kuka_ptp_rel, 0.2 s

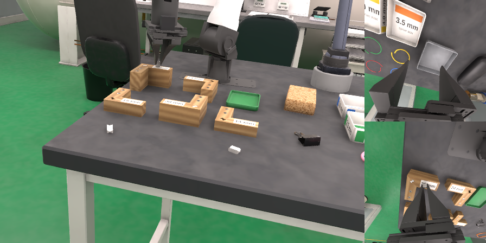R joints -41 -17 132 64 90 -62, 163 -443 63, 1 0 -100, -35 94 0, 9. L joints 0 23 80 76 89 3, 395 294 109, 2 -1 -100, -5 100 -1, 75. Camera 1014 -281 287, -91 -10 -40, -14 99 8

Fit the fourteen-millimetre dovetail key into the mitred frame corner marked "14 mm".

R: PTP_REL {A1 5.29, A2 -0.10, A3 -2.79, A4 3.70, A5 0.00, A6 -1.05}
R: GRIP(5.0)
